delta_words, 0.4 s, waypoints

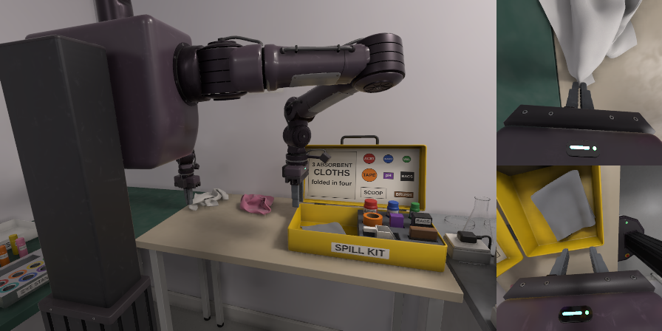R 142 303 800, 0 100 0, -43 0 -90, 40. L -290 408 1136, -1 100 0, 91 1 -42, 4. Base. Camera 450, -1 22 98, 100 5 0

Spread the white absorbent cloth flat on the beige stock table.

R left 1 L left 1 near 3 tipaway 0 close 2 B500499500
